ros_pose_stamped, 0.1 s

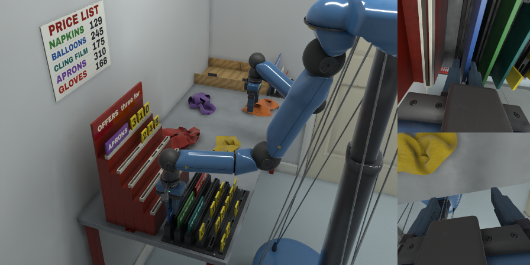R 374 -339 212, 0 0 -100, 0 -100 0, 94. L 503 348 103, -1 0 -100, -100 0 1, 16. Base. Camera 68 1285 1097, 28 -79 -54, -94 -34 1
right_pose: {position: {x: 0.3736, y: -0.3390, z: 0.2120}, orientation: {x: 1.000, y: 0.000, z: 0.000, w: 0.001}}
right_gripper: {position: 0.0940}
left_pose: {position: {x: 0.5034, y: 0.3477, z: 0.1030}, orientation: {x: 0.709, y: -0.706, z: -0.003, w: 0.005}}
left_gripper: {position: 0.0156}
base: {forward: 0.0000, left: 0.0000, turn_left: 0.000}

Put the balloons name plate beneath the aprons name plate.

right_pose: {position: {x: 0.3709, y: -0.3420, z: 0.2120}, orientation: {x: 1.000, y: 0.000, z: 0.001, w: 0.000}}
left_pose: {position: {x: 0.5018, y: 0.3444, z: 0.1072}, orientation: {x: 0.708, y: -0.706, z: -0.003, w: 0.002}}
left_gripper: {position: 0.0016}
base: {forward: 0.0005, left: 0.0006, turn_left: 0.000}
